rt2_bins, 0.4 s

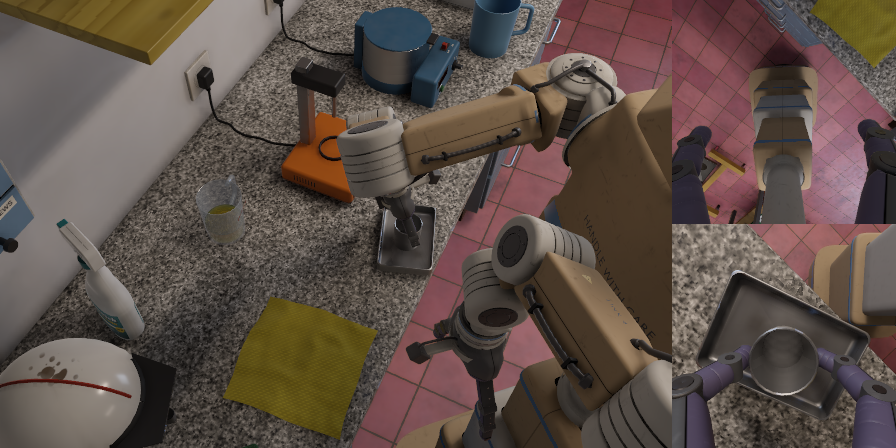R 176 -429 54, -26 2 -97, 4 100 1, 49, tips 0 -34 146, 0 32 146. L 284 -15 302, 0 0 -100, 0 -100 0, 126, tips 0 75 146, 0 -74 147. Camera 551 275 1150, -18 -56 -81, -95 31 0

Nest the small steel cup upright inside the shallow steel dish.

0 128 128 127 128 128 128 146 128 116 130 128 144 131 128 128 128 128 128 128 0 128 128 128 128 128 128
